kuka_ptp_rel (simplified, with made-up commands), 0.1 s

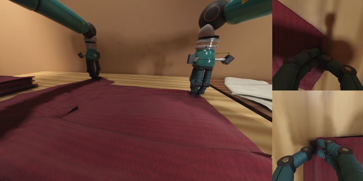R joints 109 50 -83 86 -86 81 56, 557 -110 18, -2 0 -100, -100 -7 2, 0, tips 0 -10 146, 12 4 146, -12 3 147. L joints 113 62 -104 49 -64 77 11, 643 398 28, -2 -1 -100, 100 7 -2, 0, tips 0 8 146, 12 -4 148, -12 -2 147. Torso joints 390. Base. Head 15 22. Camera 186 24 152, 90 24 -37, 26 -97 0

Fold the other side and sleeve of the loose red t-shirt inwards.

R: PTP_REL {A1 0.13, A2 0.11, A3 -0.06, A4 0.41, A5 -0.29, A6 -0.03, A7 0.60}
R: GRIP(0.6)
L: PTP_REL {A1 1.03, A2 1.42, A3 -0.10, A4 2.40, A5 -0.49, A6 0.14, A7 1.14}
